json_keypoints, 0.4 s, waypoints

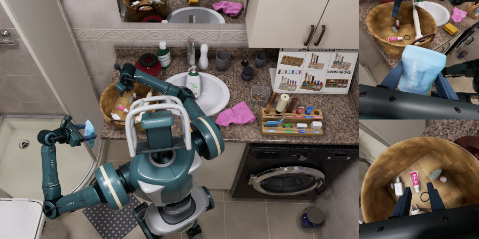R 576 -42 1028, 27 16 -95, 38 -92 -5, 33. L 397 200 1086, 14 -77 -63, -98 -18 0, 61. Base. Camera -460 182 2327, 48 -25 -84, -49 -87 -2
{"right": {"points": [543.5, -61.1, 1141.6, 566.0, -17.5, 1029.0, 586.3, -66.2, 1026.6]}, "left": {"points": [380.5, 291.8, 1161.4, 357.3, 192.6, 1086.1, 437.4, 206.9, 1086.5]}, "base": [0.0, 0.0, 0.000]}

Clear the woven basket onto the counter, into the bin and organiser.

{"right": {"points": [558.9, -40.2, 1114.4, 576.2, 3.4, 1000.8, 597.2, -45.0, 997.8]}, "left": {"points": [380.4, 291.8, 1161.5, 358.3, 192.7, 1086.4, 436.1, 206.6, 1086.7]}}
